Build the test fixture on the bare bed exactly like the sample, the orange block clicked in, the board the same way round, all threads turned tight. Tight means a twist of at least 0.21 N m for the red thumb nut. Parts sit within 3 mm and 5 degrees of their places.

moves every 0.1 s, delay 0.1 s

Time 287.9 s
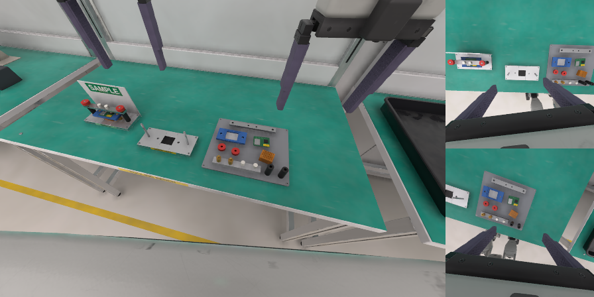C554 R547553312500600500600500493128e607499269 L446548345500600500600500493128e403494284

hold
B499500495
B497500483
B494500467
R502500499 L502499500 B492500452
B490501440
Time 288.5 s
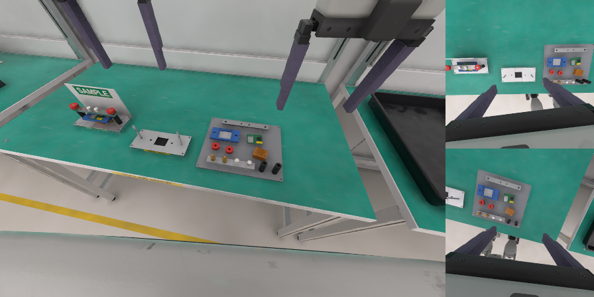C554 R549551312500600500600500492128e608496270 L448546346500600500600500492128e404491285

B488501433
L500500500 B487501431
B488500434
B490500441
B492501452
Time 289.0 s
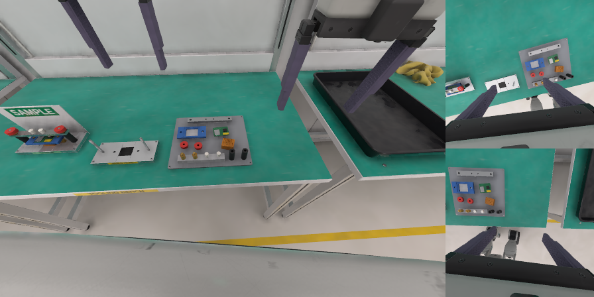C554 R550552309500600500599500490128e608497267 L450546345500600500600500490128e404492284

B494501466
B497500482
R499500501 L499501500
L498501500
hold
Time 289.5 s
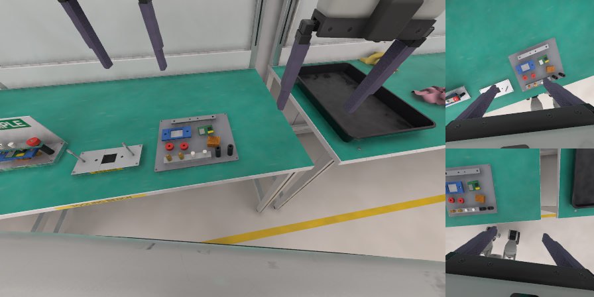C554 R545553316500600500600500494128e605499273 L444548349500600500600500494128e402493288

hold
R500500500
hold
L500500500
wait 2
R508498497 L506506499
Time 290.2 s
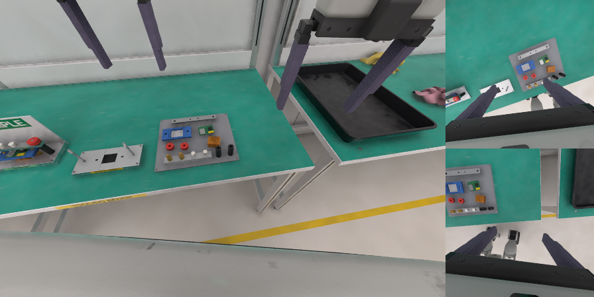C554 R545553316500600500600500494128e605499273 L443548348500600500600500494128e401494288

R517496493 L512513498500498500500
R529493488 L517517497500491500500
R538490483 L518519497500485500460
R543489481e526509470 L519520496500482500460
R543489481e524510470 L519520496500482500460
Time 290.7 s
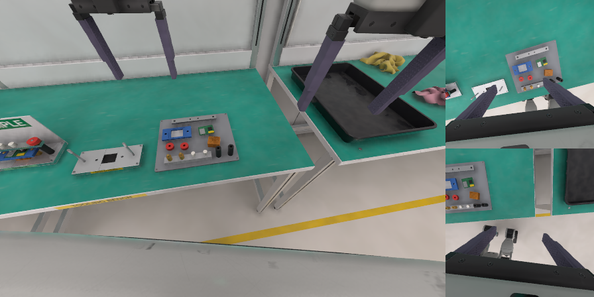C554 R556550311500600500600500494128e614502266 L450555347500600500600500506128e403494289

R538490483e519511475 L518520496500482500460
R532492487e515510480 L518520497500482500460
R523495491 L519520497500482499460
R514496494 L519520497500482499500
R506498497 L518521496500482500500
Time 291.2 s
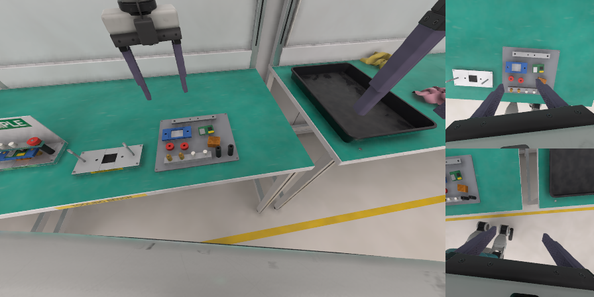C554 R575546303499600500600501494128e624507253 L460566345500600500592500539088e407495292

L518521497500482500500e513499505
L518521497500482500500e514498504
L518520497500482499500
L518520497500482499500
L518520497500482500500
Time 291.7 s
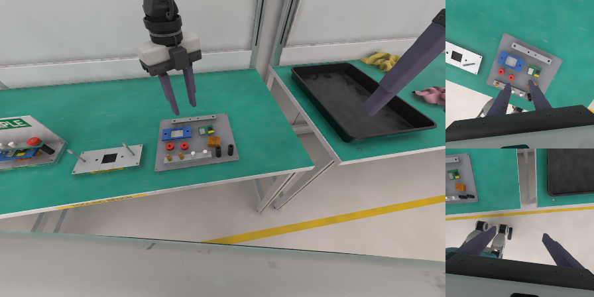C554 R577545302500600500600500494128e624508252 L470577344500600500573500568048e415495295

L518521496500482500500e513506508
L518521496501482500500e510510509
L517520497501482500500
L517521497500482500500
L517521498500482499500
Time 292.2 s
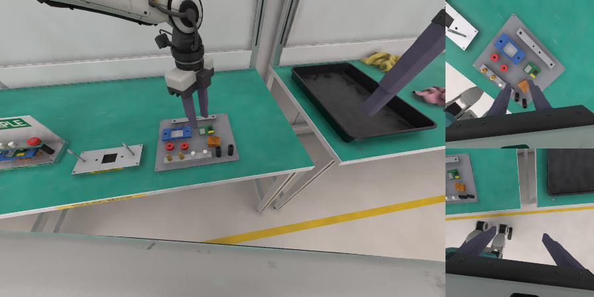C554 R577545302500600500600500494128e624508252 L480588342499600500546500589048e422498300

L516522497500482499500
L515522497500482500500e513510507
L514522498500483500500e511514508
L510519499501488499500e507511506
L505514500501493500500e504507504
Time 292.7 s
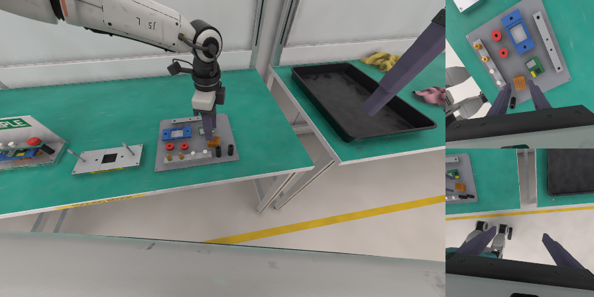C554 R577545302500600500600500494128e624508252 L488601340500600500514501599048e430504304

L501508499500497500500e502503502
Le500501500
hold
L500499500
hold
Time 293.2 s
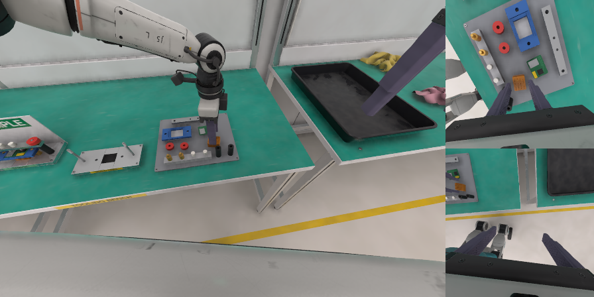C554 R577545302500600500600500493128e624508252 L489604340500600500507500600048e431505305

hold
L500505500
L500510499
L500513499
L500512499
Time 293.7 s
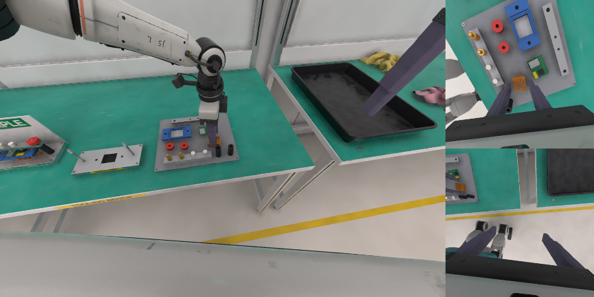C554 R577545302500600500600500494128e624507252 L490607340500600500508500600048e431506305

L500509500
L500505500500500500460
L500503500500500500460
L500502500500500500460e497505502
hold
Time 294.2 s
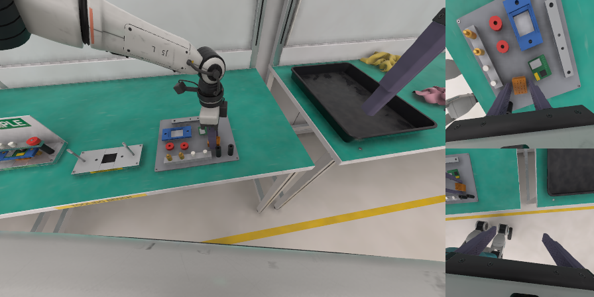C554 R577545302500600500600500494128e624508252 L490611340500600500508500600040e432508306

L500500500500499500490
L500500500500500500490
L500500500500500500490
hold
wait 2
L497492500
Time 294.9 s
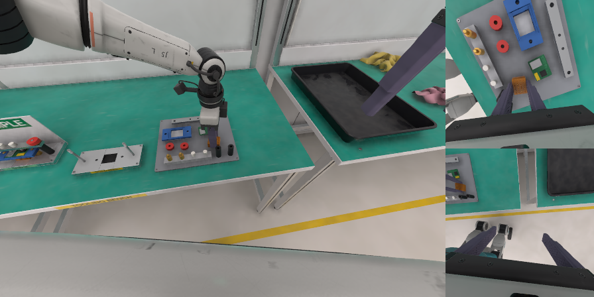C554 R577545302500600500600500494128e624508252 L490611340500600500507500600035e431510306

L491483499
L479476496500499500500
L466473492500498500500
L456474491499497500500
L452477490499496500500e451494481
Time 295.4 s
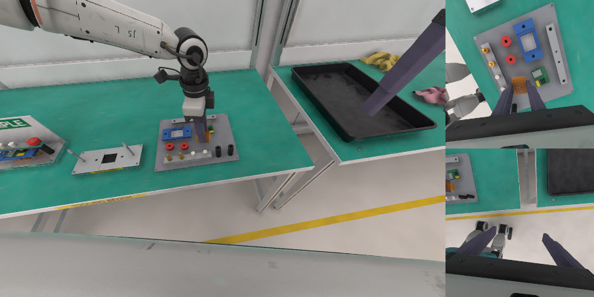C554 R577545302500600500600500494128e624508252 L478600337500600501505499600035e421503302

L450481490499496500500e450500479
L448483490500497501500e450506477
L447485490500497501500e454508475
L448487490499496501500e456512473
L447490490499496501500e458517471
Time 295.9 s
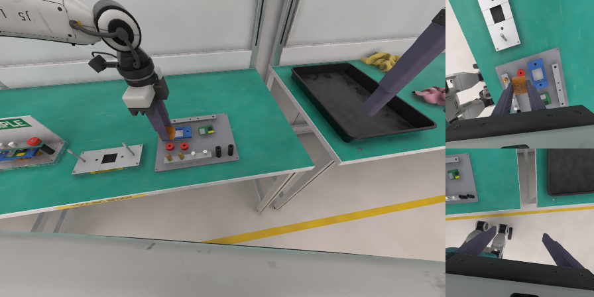C554 R577545302500600500600500494128e624508252 L451590332501600501498499600035e394504290

L446492490500497501500e461516468
L446495490500497501500e464520467
L446499489499497501500e468525468
L446505490499496501500e472525467
L448511490500496501500
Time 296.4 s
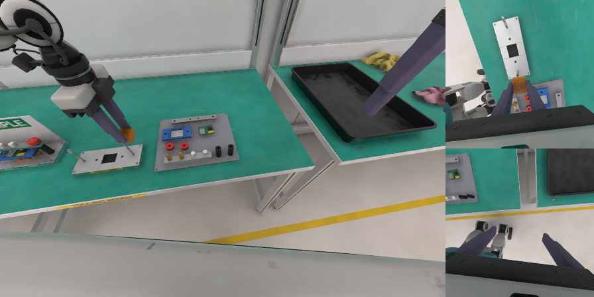C554 R577545302500600500600500494128e624508252 L422588327501600500492500600035e373515272

L453521491500497501500
L459529492499497501500
L471533495499496501500
L484533497500497500500
L493526499501498500500
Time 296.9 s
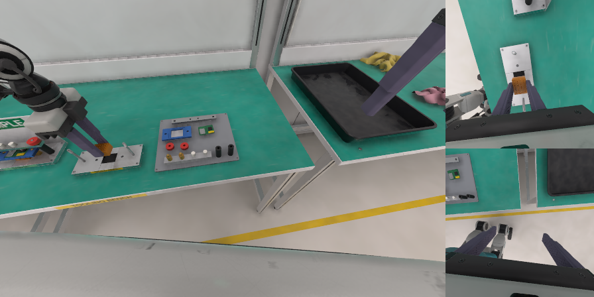C554 R577545302500600500600500494128e624508252 L401601323500600500485500599035e364527258

L498517500
L500508500e500505501
Le500504501
hold
hold
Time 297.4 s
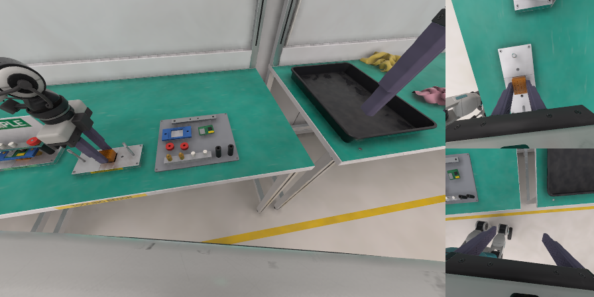C554 R577545302500600500600500494128e624508252 L399608322500600500484500599035e363530257

hold
L500501501
L500502501
L500503500
L500504500
L500504500
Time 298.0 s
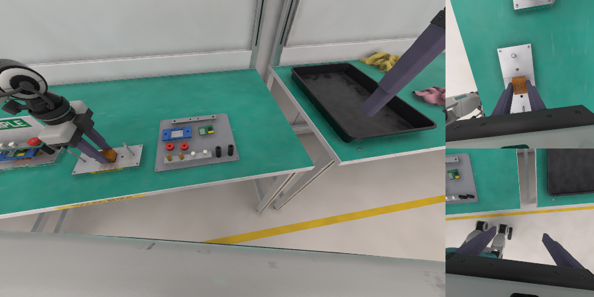C554 R577546302500600500600500494128e624508252 L399609323500600500484500599035e363531257

L500504500
hold
hold
hold
L500502500
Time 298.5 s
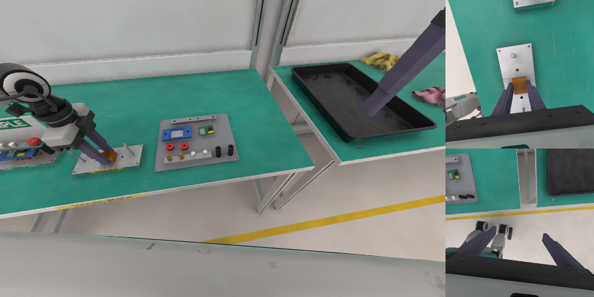C554 R577546302500600500600500494128e624508252 L399611323500600500484500599035e363531258

L500505500
L500506500
L500509500
L500511500
L500513500
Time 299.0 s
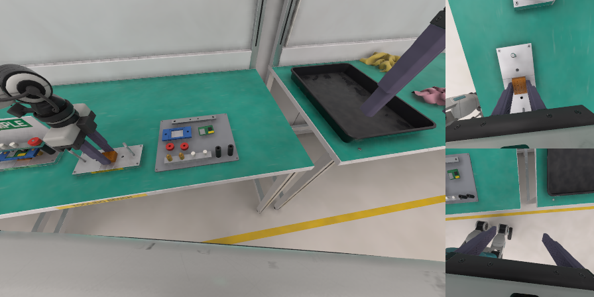C554 R577546302500600500600500494128e624508252 L399611323500600501484499599035e363531258

L500516500
L500518499e500507501
hold
hold
hold
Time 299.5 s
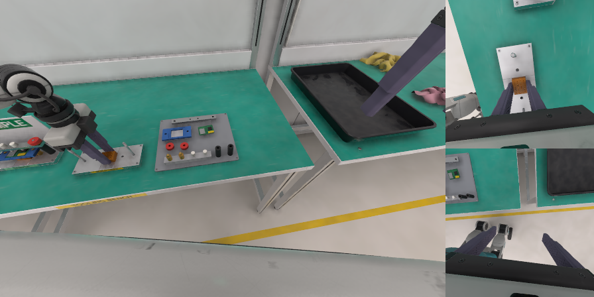C554 R577545302500600500600500494128e624508253 L399611323500600501484499599035e363532259

hold
L500510500
L500503500
L500500500
L500498500500500500500
hold
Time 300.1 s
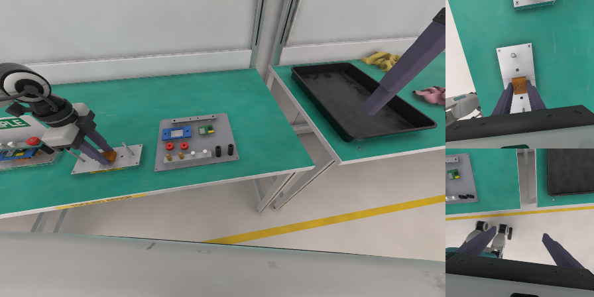C554 R577545302500600500600500494128e624507252 L400611322500600500484500599035e363532258

hold
L500498500500500500510
L500498500500500500509
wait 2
L500499500
L501492500
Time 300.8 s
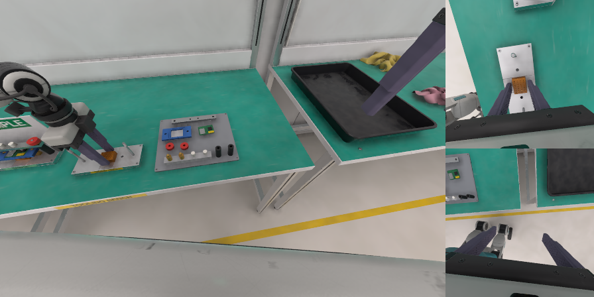C554 R577545302500600500600500494128e624508252 L400610323500600501484499599045e363532258

L503483500
L509472499
L517466499499500500484
L530467499
L540474498
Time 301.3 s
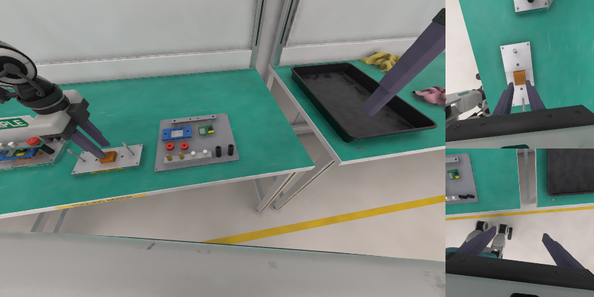C554 R577545302500600500600500494128e624508252 L404599322500600500484500599028e364529259

L546483498
L550492498e516482528
L552500497e518483529
L551504497e522486531
L549509498e524490531
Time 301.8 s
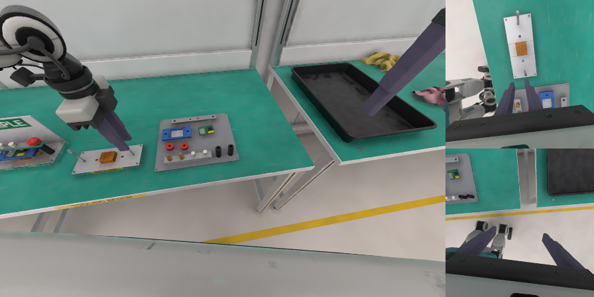C554 R577545302500600500600500494128e624508252 L428591321499600500484500599028e371521273

L547513498e525493530
L539515498501501499500e523497525
L530516499e519500520
L517515499500500499500
L507512500
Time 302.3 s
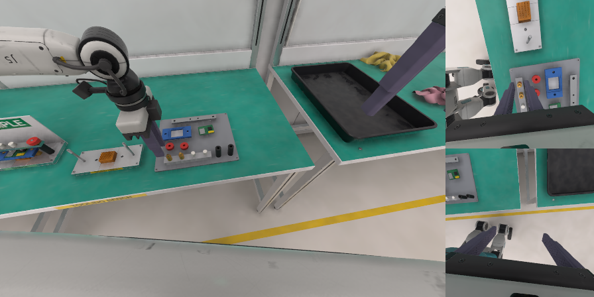C554 R577545302500600500600500494128e624507252 L451598320499600500485500599028e385517288

L501507500
L500502500
hold
hold
L500506500
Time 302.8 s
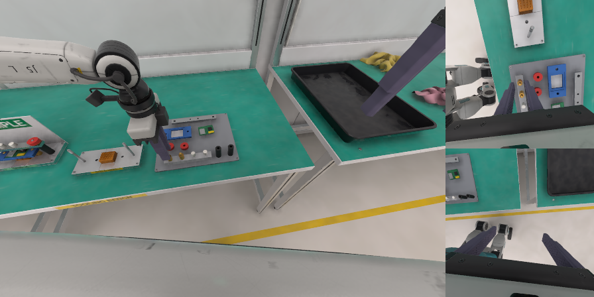C554 R577545302500600500600500494128e624508252 L453601320500600500484500599028e386519290

L501513500
L501516500
L500515500
L500510500
L500506500500500500472
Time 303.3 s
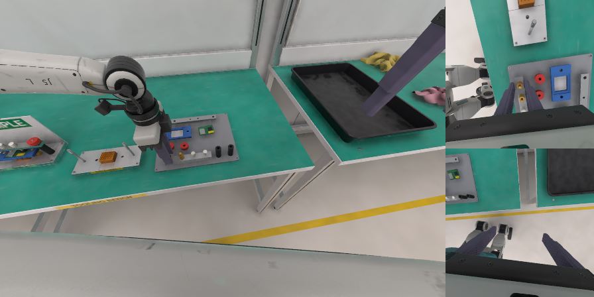C554 R577545302500600500600500494128e624508252 L453608320500600500484500599028e386521291

L500503500
hold
hold
L500500500
hold
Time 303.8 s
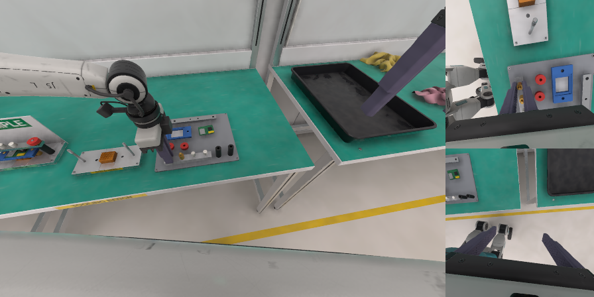C554 R577545302500600500600500494128e624508252 L453609320500600500484500599014e386522291

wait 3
L500498500
L500494500
L500491500
L499489500
L494485500
L486480500
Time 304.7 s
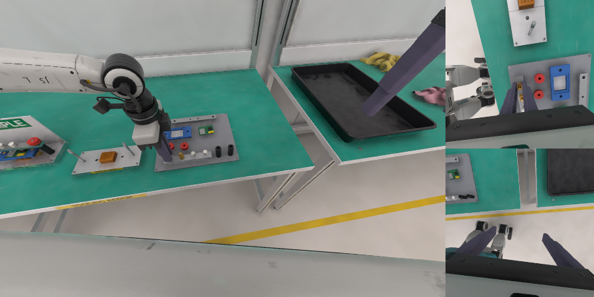C554 R577545302500600500600500494128e624508252 L453605320500600500484500599014e386521290

L472478501
L459479501e473498469
L451483500e472503465
L447487500e474507464
L446492501
